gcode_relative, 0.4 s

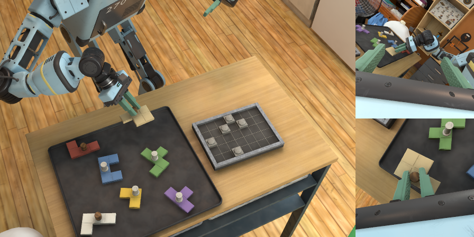R 476 -285 915, 55 24 -80, 41 -91 0, 18. L 403 46 1125, 18 -98 -7, -91 -19 36, 110. Base. Camera 1185 -785 1984, -43 43 -79, 70 72 0

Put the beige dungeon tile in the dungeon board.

T1 G91 G1 X51.8 Y64.5 Z2.1 A0.1 B0.1 C-1.8 S0.0
